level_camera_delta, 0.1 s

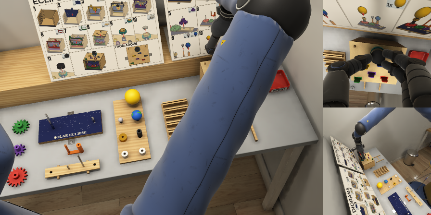R 163 940 899, 0 100 0, 97 0 22, 22, tips 0 -23 176, 15 21 177, -15 22 178. Base. Camera 1096, -5 81 58, 100 6 0

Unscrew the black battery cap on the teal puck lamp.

R500504499500493500485t500503499i500498500m500498500 B500500500
